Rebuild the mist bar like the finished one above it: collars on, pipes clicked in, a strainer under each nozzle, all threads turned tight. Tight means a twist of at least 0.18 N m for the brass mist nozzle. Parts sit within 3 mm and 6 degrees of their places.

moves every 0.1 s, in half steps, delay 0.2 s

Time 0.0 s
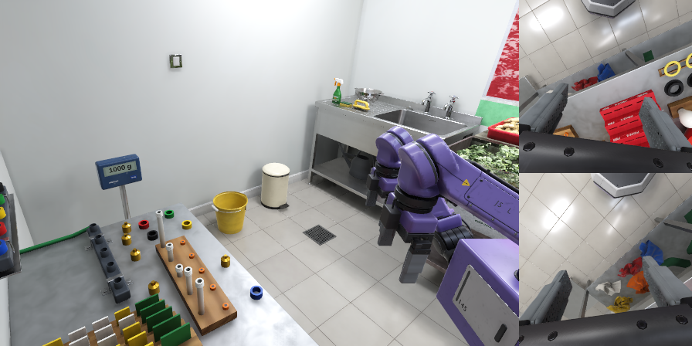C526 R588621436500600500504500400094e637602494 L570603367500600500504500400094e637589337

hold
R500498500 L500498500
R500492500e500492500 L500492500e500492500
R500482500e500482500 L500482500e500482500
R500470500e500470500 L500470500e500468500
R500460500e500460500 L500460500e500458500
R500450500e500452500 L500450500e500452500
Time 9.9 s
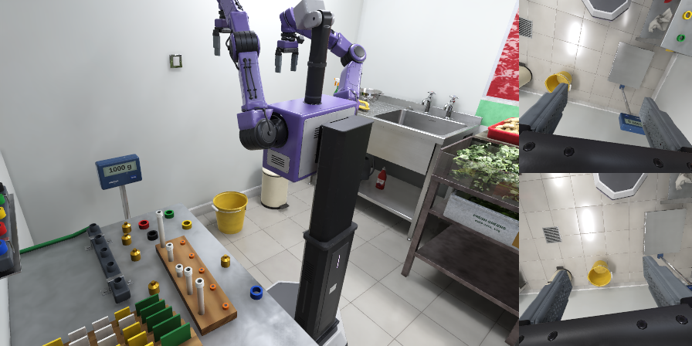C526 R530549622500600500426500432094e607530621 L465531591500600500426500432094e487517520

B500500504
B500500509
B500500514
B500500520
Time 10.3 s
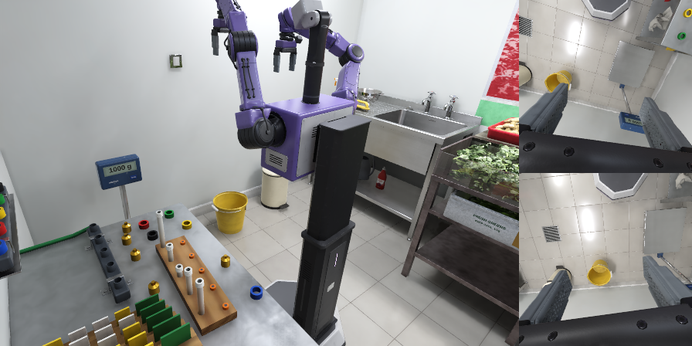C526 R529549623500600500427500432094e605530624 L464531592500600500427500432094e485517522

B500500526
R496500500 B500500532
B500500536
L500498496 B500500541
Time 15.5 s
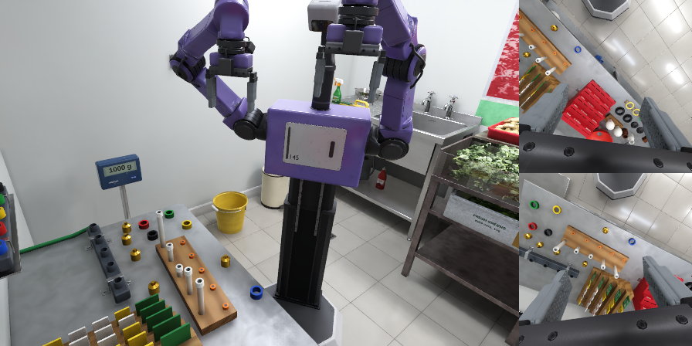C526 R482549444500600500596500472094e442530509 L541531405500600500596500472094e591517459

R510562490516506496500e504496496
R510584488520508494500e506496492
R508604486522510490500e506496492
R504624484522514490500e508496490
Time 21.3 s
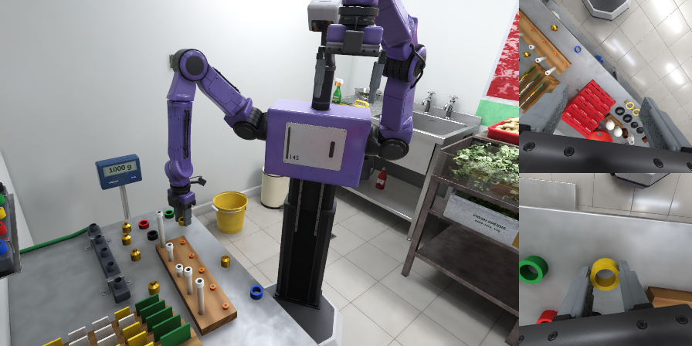C526 R434666482500600500581500441035e446530499 L542531404500600500596500472094e591517459

R391468432
R398466424
R408466414
R416464406
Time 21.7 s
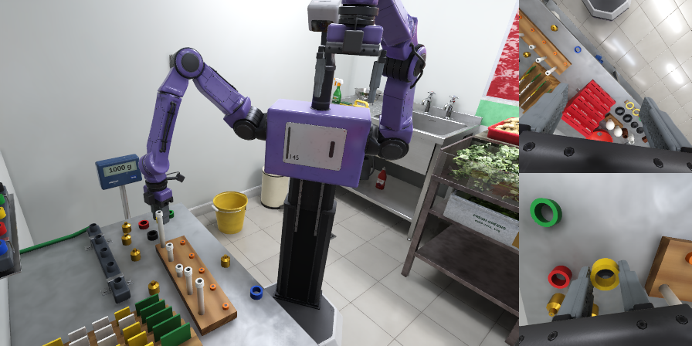C526 R415659472501600500581500441035e440532508 L541531405500600500596500472094e591517459

R424464399
R428466395e479546456
R432466393e481552448
R436468393500500500500e485558442
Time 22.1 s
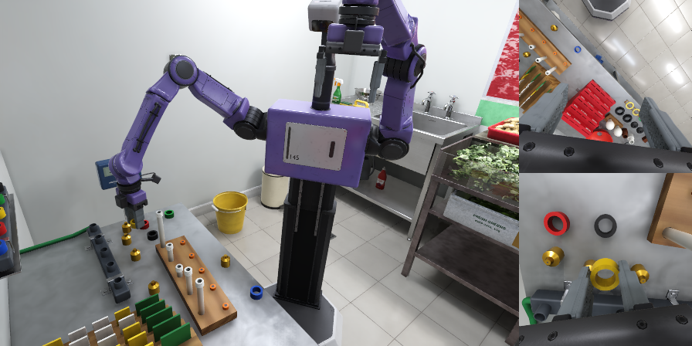C526 R400653457500600500581500441035e436538503 L542531405500600500596500472094e591517459

R446470403
R458476419
R475484448
R487492474
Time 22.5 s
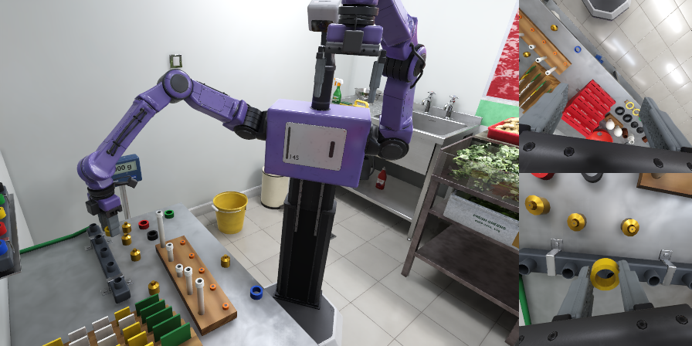C526 R389647439501600501581500441035e433548494 L541531405500600500596500472094e591517459

hold
hold
hold
R500520504
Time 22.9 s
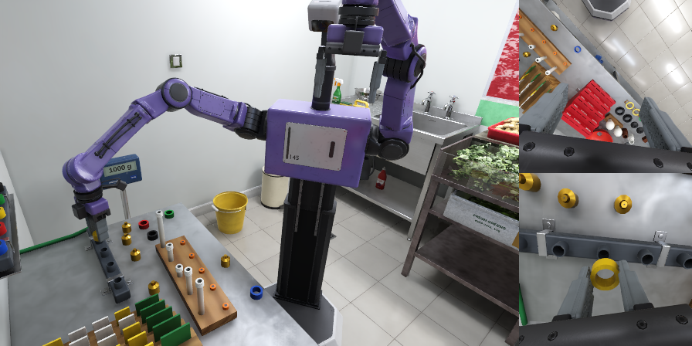C526 R386645432501600501581500441035e433552489 L541531404500600500596500472094e591517459

R500540506498500502500
R500554508486500510500
R502550508474500519500
R504540506468500525500
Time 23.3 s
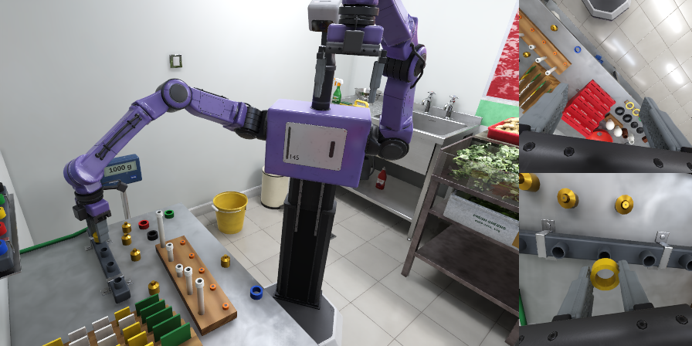C526 R386648432500600500581500441035e433553489 L542531405500600500596500472094e591517459

R504528506468500523500
R502520502478500516500
R500514498
R496510494
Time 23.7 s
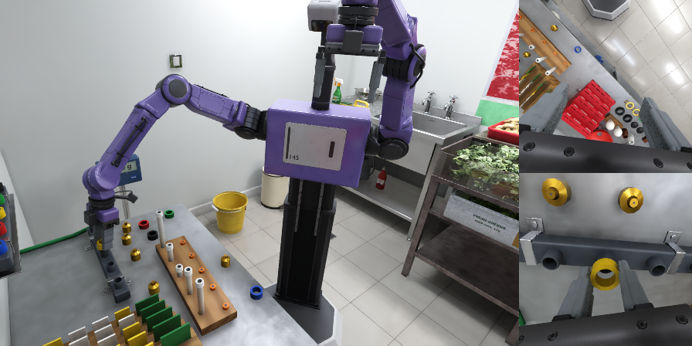C526 R386656433488598485581500441035e433549493 L541531405500600500596500472094e591517459

R494506492502500498500
R496504494512500490500
R498504496522500484500
R498506496530500479500
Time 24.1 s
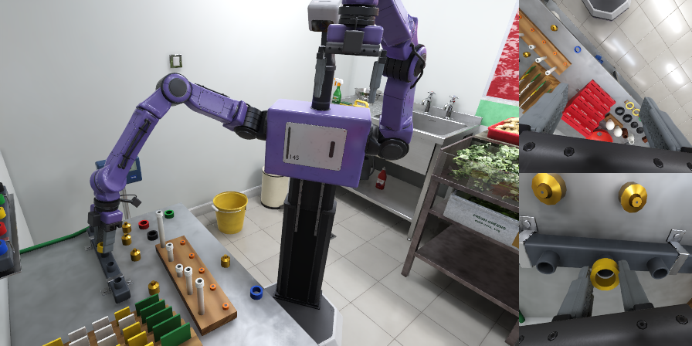C526 R386658433486597480581500441035e432549494 L541531405500600500596500472094e591517459

R500510498530500479500
R502514500522500486500
R502518502
R502520502
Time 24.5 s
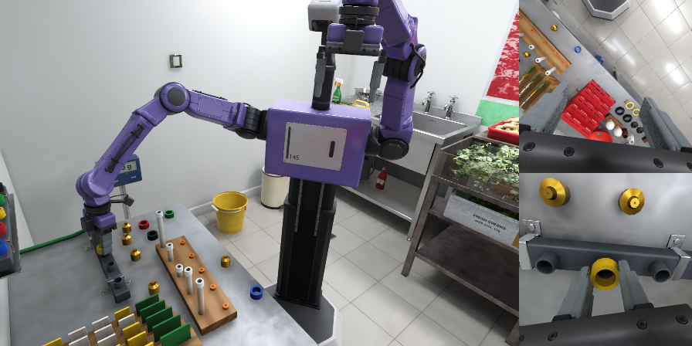C526 R385659432497600495581500441035e431557488 L542531405500600500596500472094e591517459

R500520502
R500516500
hold
hold
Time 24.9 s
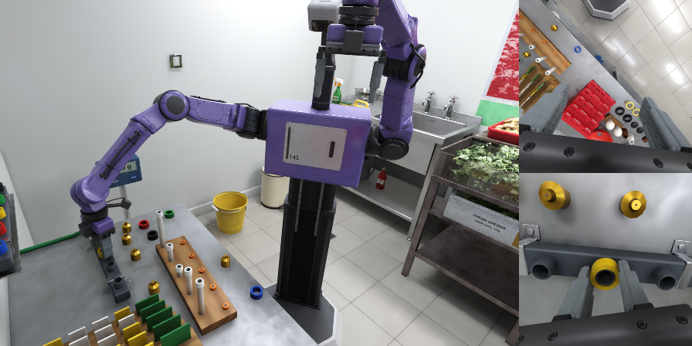C526 R386662433500600500581500441034e431561486 L542531405500600500596500472094e591517459

hold
hold
R500502500500500498521
hold
hold
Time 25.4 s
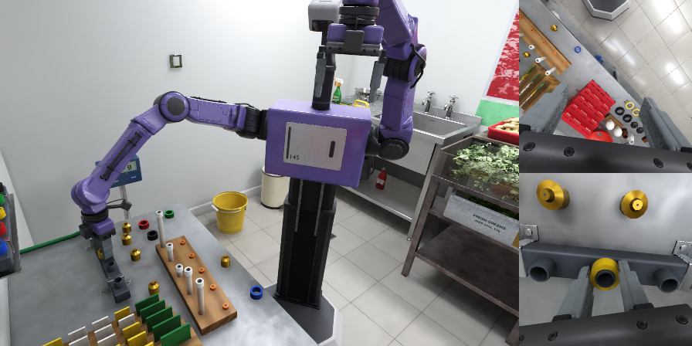C526 R386663433499600500581500441034e431561485 L542531405500600500596500472094e591517459

hold
R506486506
R512462518
R529454539
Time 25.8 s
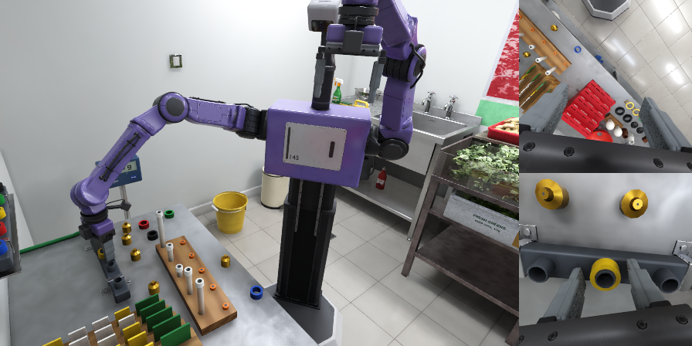C526 R386664433500600500581500441055e431562485 L541531405500600500596500472094e591517459

R549464569
R568486593502500500500e509422568
R578498604
R580508606
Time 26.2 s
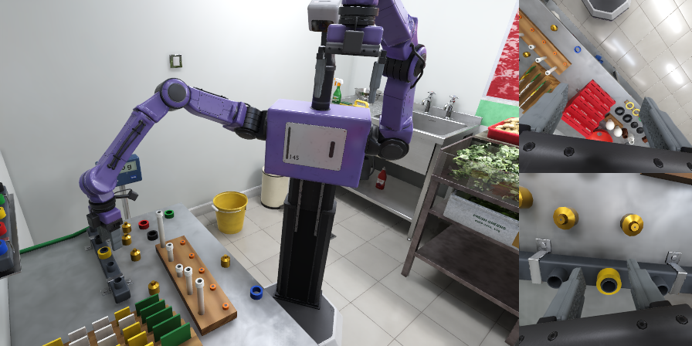C526 R391657440500600499581500441055e432552491 L541531404500600500596500472094e591517459

R578512606
R570522595
R558532579
R541532553
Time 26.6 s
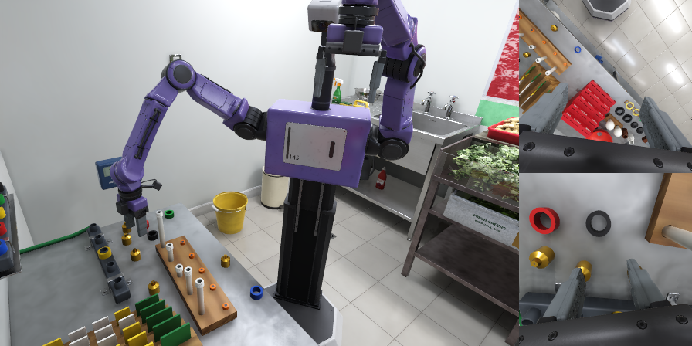C526 R404659458499600500581500441055e435540502 L541531405500600500596500472094e591517459

R521522530
hold
hold
hold
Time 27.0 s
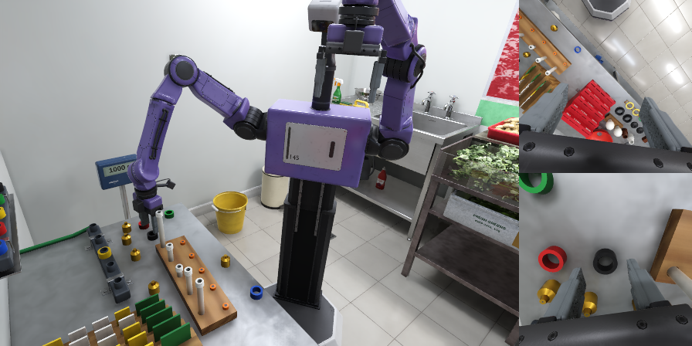C526 R411663467500600500581500441055e437537504 L542531405500600500596500472094e591517459

hold
R502520498
R502540498
R500552498
R498546500
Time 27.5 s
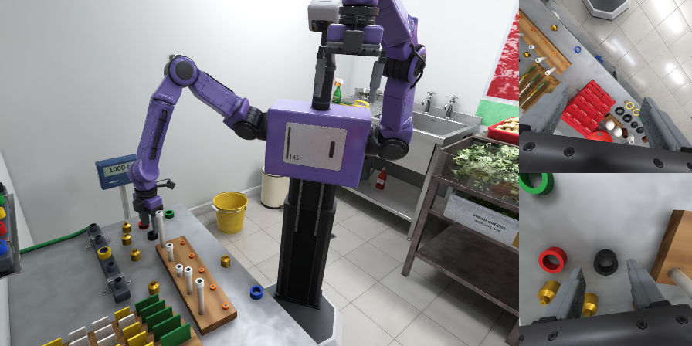C526 R411664467500600500581500441055e436538503 L542531405500600500596500472094e591517459

R500530500
hold
hold
hold
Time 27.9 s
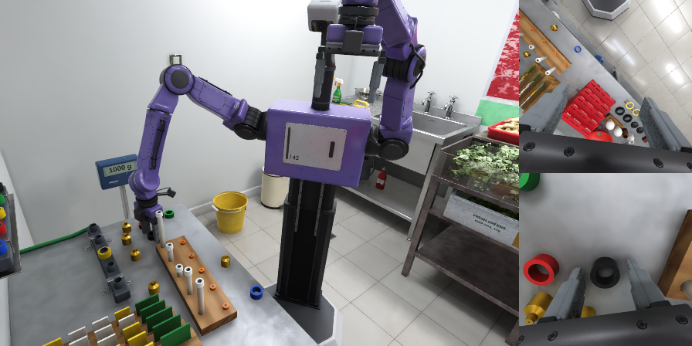C526 R411672467500600501581500441055e434543500 L541531404500600500596500472094e591517459

hold
R500500500500500500476
hold
hold
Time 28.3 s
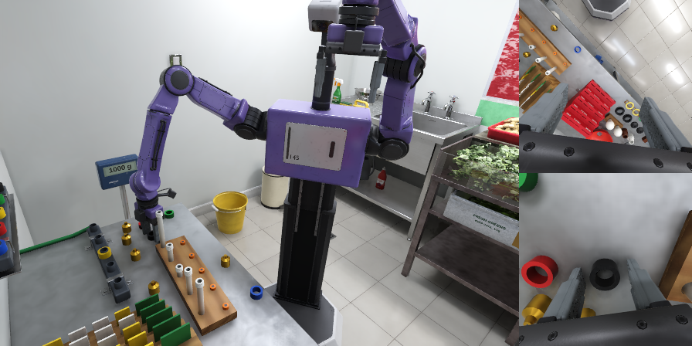C526 R411672467500600500581500441055e434543499 L542531405500600500596500472094e591517459

hold
R500494500
R494472498500500500496
R484444498
R458426497e505472550
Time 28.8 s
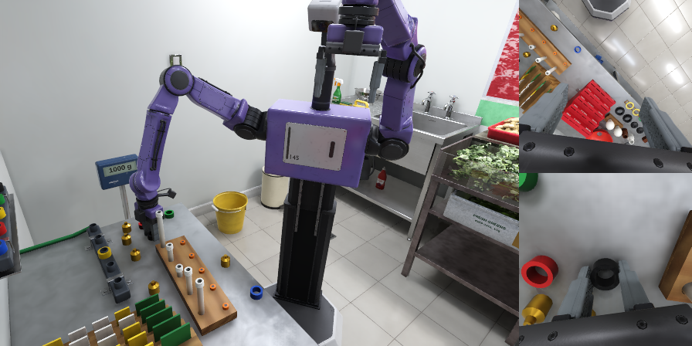C526 R411672467500600500581500441035e434543499 L542531405500600500596500472094e591517459

R432422493
R404434492
R388446490
R380456488
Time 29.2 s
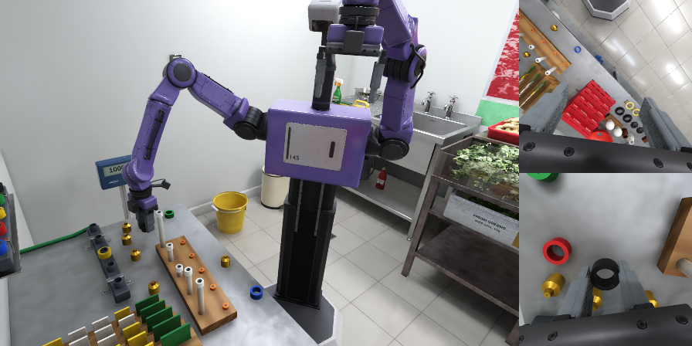C526 R405661466500600500581500441035e435539506 L542531405500600500596500472094e591517459

R378460488
R380460488
R384460490
R396464490
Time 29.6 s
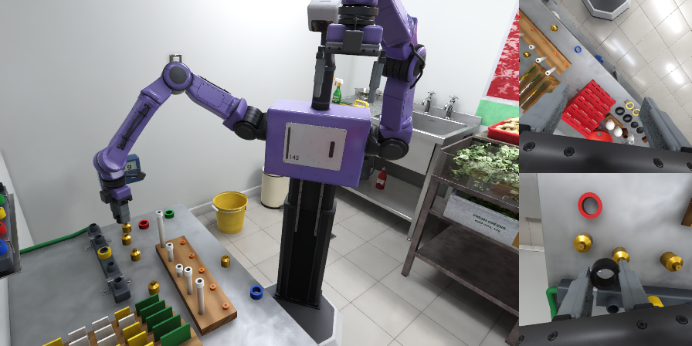C526 R385653464501600500581500441035e430544510 L541531405500600500596500472094e591517459

R414470492
R444482495
hold
hold
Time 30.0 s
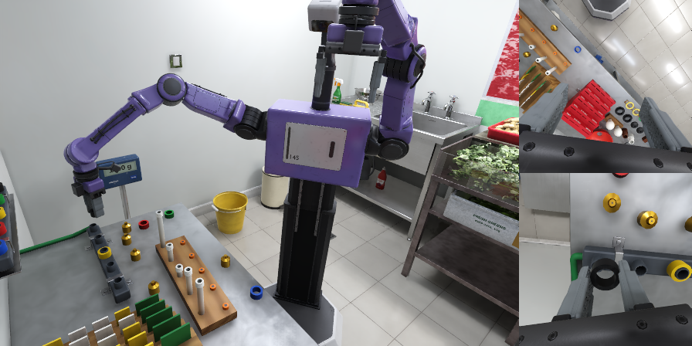C526 R366646463501600500581500441035e426553507 L541531405500600500596500472094e591517459

hold
R502498500
hold
hold
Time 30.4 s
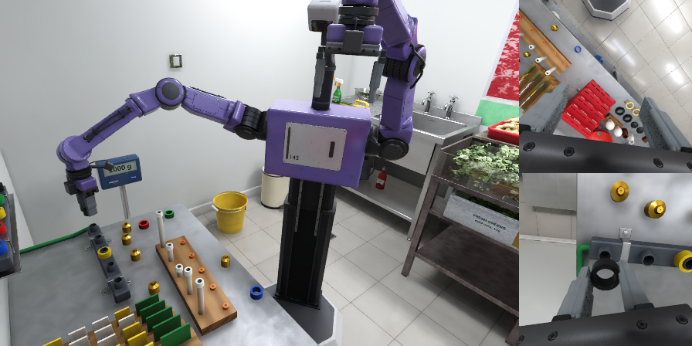C526 R363645462500600500581500441035e425556506 L542531405500600500596500472094e591517459

R500520500
R500538502498500502500
R500552504486500508500e491510526
R502552506474500519500e493494554
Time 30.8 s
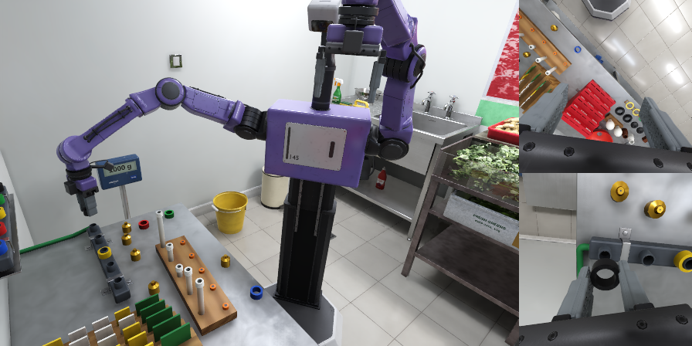C526 R363646462500600500581500441035e425556506 L541531405500600500596500472094e591517459

R502542504468500523500e495486568
R504532504468500523500e499486558
R504520500e499494536
R502514498490500508500e498502518
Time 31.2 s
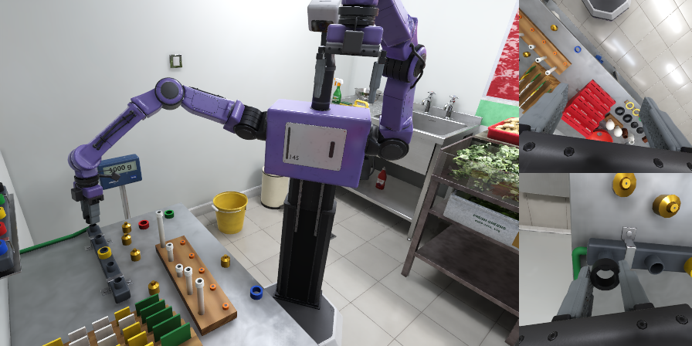C526 R363655463492599489581500441035e424556513 L541531404500600500596500472094e591517459

R498508494e498506500
R494506492502500500500e498510492
R496506494512500492500e495518472
R496504496522500484500
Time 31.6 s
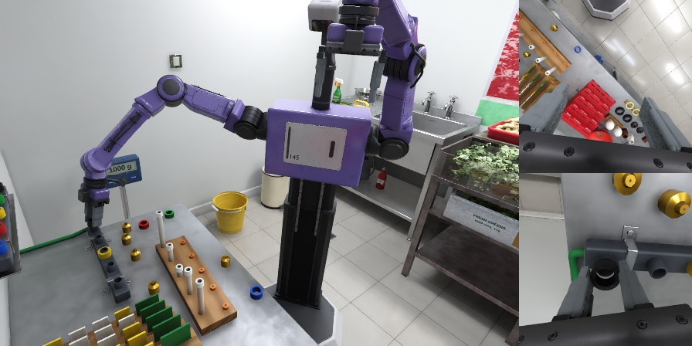C526 R363658463485597480581500441035e424556517 L542531405500600500596500472094e591517459

R498506496528500477500
R500508498530500477500
R502514500522500486500
R502518500
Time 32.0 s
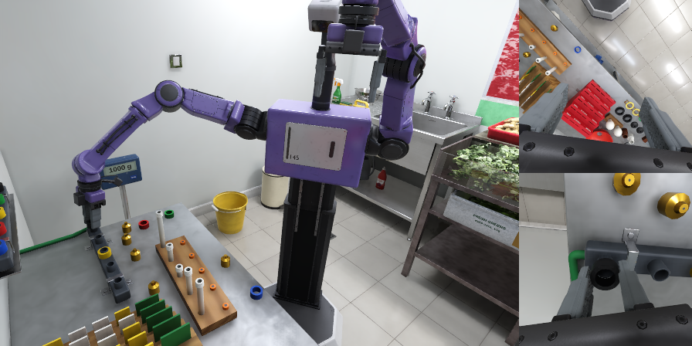C526 R363659463493599491581500441035e423560511 L542531405500600500596500472094e591517459

R502522500502500498500
R500520500
R500516500
hold
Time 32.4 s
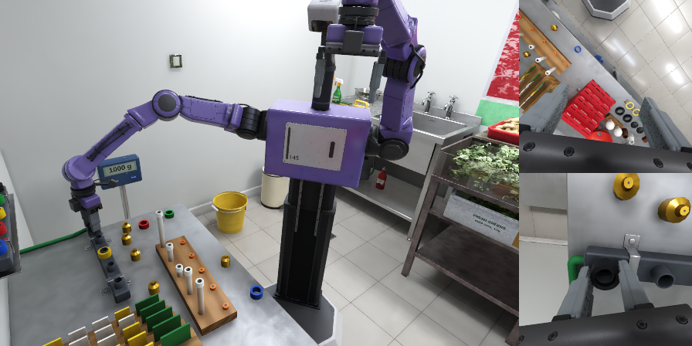C526 R363662462500600500581500441035e423565504 L541531405500600500596500472094e591517459

hold
hold
hold
R500502500500500500521
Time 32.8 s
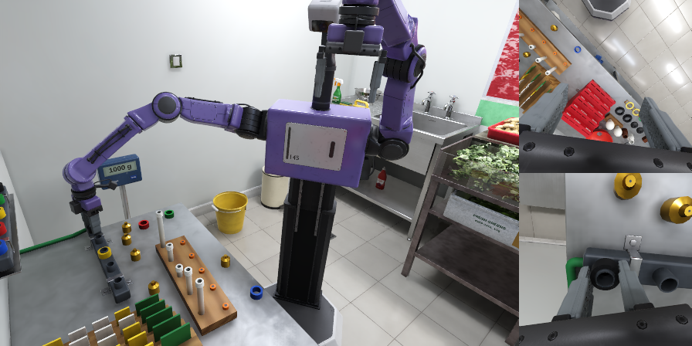C526 R363663462500600500581500441035e423567504 L542531405500600500596500472094e591517459

hold
hold
hold
R504482504
R510452506
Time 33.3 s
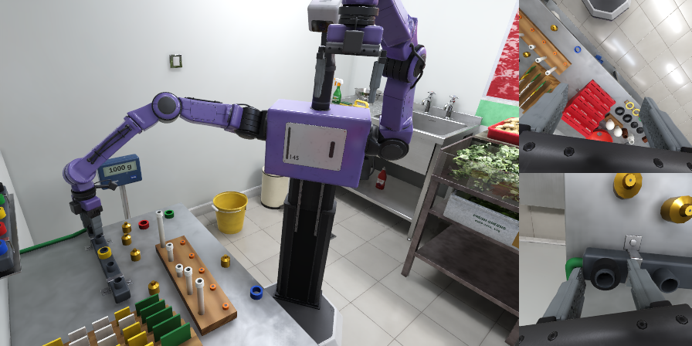C526 R363664462500600500581500441056e423567504 L541531405500600500596500472094e591517459

R530432515
R561430531
R591456550
R611488560
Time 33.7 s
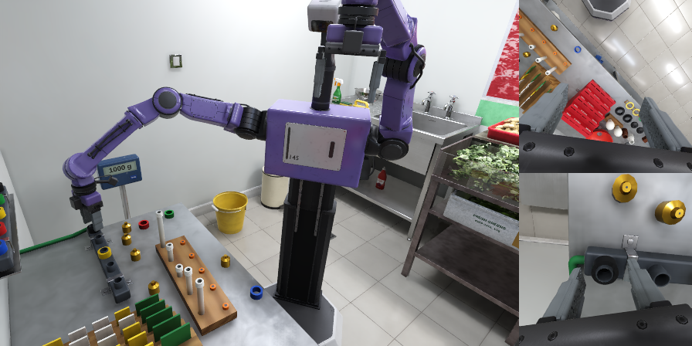C526 R364658463500600500581500441056e423561507 L541531405500600500596500472094e591517459

R617518566e544414517
R617536566e546426489
R605546560e539444469
R585554550e523474472
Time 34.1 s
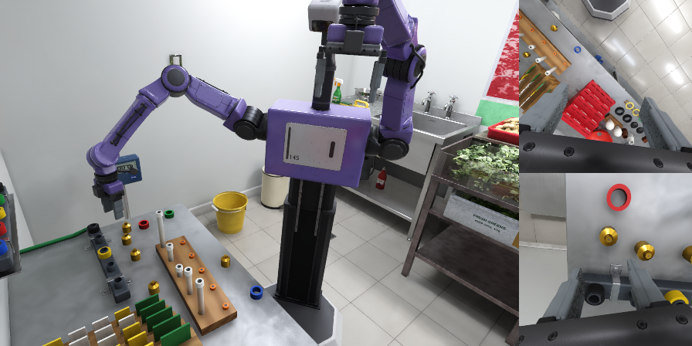C526 R381653472499600499581500441056e429545516 L542531405500600500596500472094e591517459

R557546533
R530530517
hold
hold
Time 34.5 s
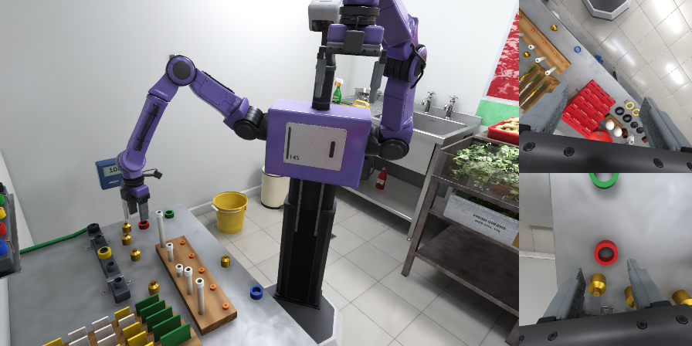C526 R397662481499600500581500441056e435538511 L542531404500600500596500472094e591517459

hold
hold
hold
R500520500
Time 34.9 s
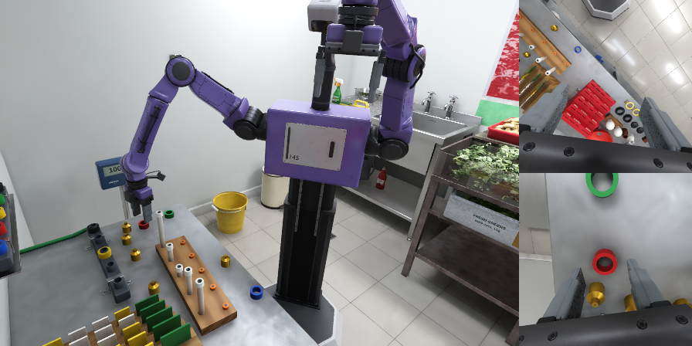C526 R398663482500600500581500441056e434538511 L541531405500600500596500472094e591517459

R500540502
R500552502
R500546500
R500530500
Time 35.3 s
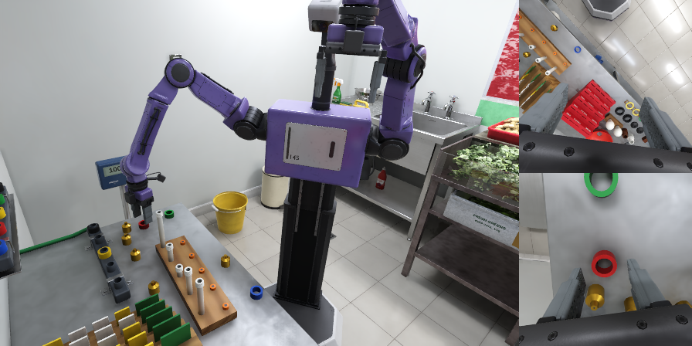C526 R398666482500600500581500441056e433540510 L542531405500600500596500472094e591517459

hold
hold
hold
hold
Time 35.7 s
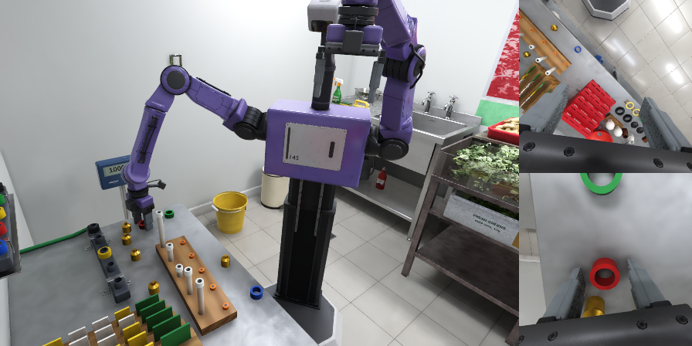C526 R398672482500600500581500441056e431544508 L541531405500600500596500472094e591517459

R500500500500500500476
hold
hold
hold
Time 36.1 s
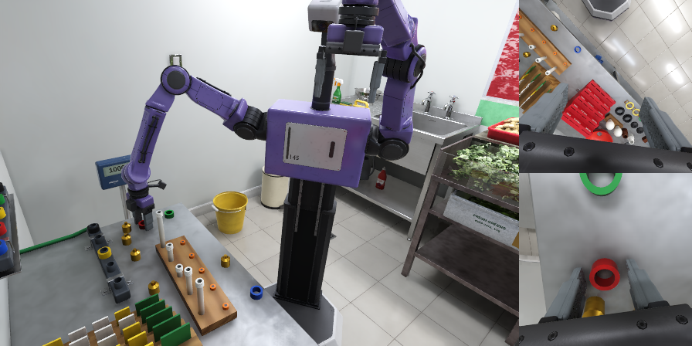C526 R398672482500600500581500441038e431544508 L542531405500600500596500472094e591517459

R500494500
R500468494500500500496
R500438484
R499412458
R499406432
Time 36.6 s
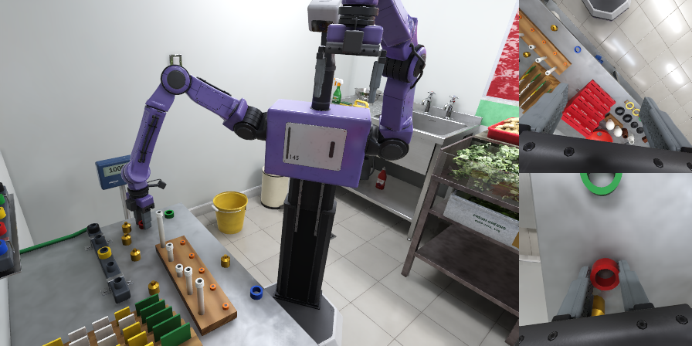C526 R398671482500600500581500441035e431544508 L541531405500600500596500472094e591517459

R500422400
R500446378
R497466366
R495474362
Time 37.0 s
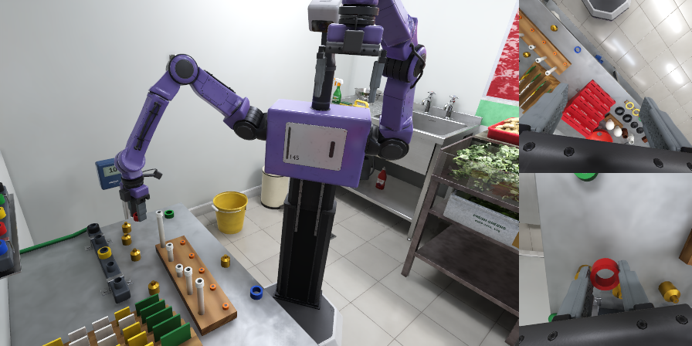C526 R398656472500600500581500441035e437536507 L542531405500600500596500472094e591517459

R497476362e503532434
R497476362
R499476364
R497476366
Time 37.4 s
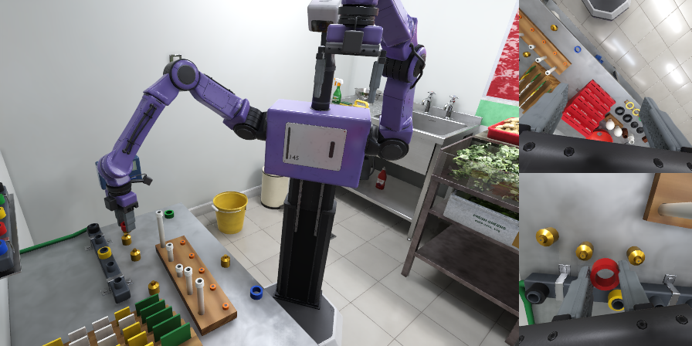C526 R397651448500600501581500441035e439539494 L541531404500600500596500472094e591517459

R498478378
R498482398
R501490438
R501494470
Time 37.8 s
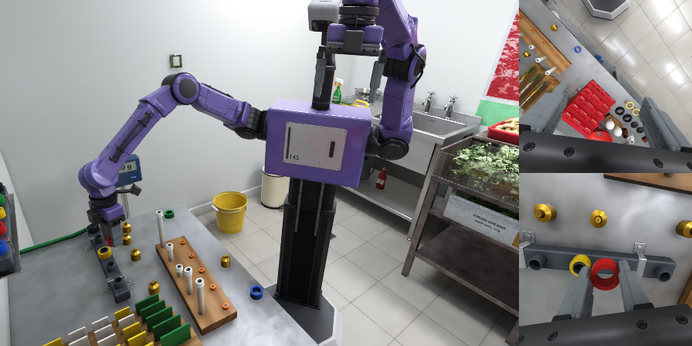C526 R397647425500600501581500441035e441547482 L542531405500600500596500472094e591517459

R500498494
hold
hold
R500520502
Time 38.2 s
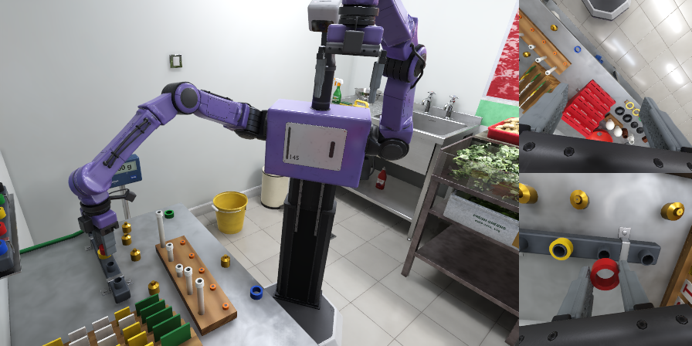C526 R397645417500600500581500441035e442552477 L542531405500600500596500472094e591517459

R500540504498500502500
R500554506488500508500
R502552506476500518500
R502542506468500523500
